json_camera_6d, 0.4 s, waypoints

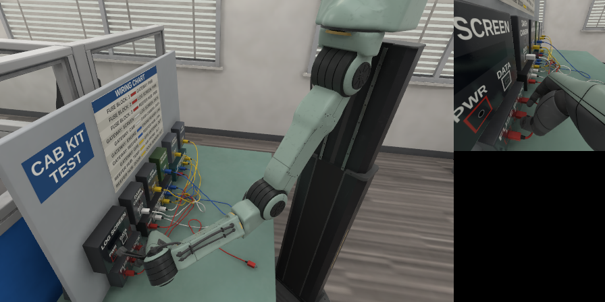R -288 354 820, -59 62 52, 20 -51 84, 15, tips 19 32 148, 20 80 150, 8 52 89, -13 49 79. Base. Camera 816, 4 -85 -53
{"arm": {"position": [-0.288, 0.354, 0.820], "rotation": [-0.785, -0.596, -0.172, 0.204, -0.511, 0.835], "gripper": 0.015, "thumb": [0.019, 0.032, 0.148], "index": [0.020, 0.080, 0.150], "middle": [0.008, 0.052, 0.089], "ring": [-0.013, 0.049, 0.079]}, "base": [0.000, 0.000, 0.000]}

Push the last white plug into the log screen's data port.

{"arm": {"position": [-0.244, 0.339, 0.804], "rotation": [-0.784, -0.596, -0.174, 0.205, -0.512, 0.834], "gripper": 0.015, "thumb": [0.019, 0.032, 0.149], "index": [0.020, 0.079, 0.150], "middle": [0.007, 0.053, 0.089], "ring": [-0.013, 0.049, 0.079]}, "base": [0.000, 0.000, 0.000]}
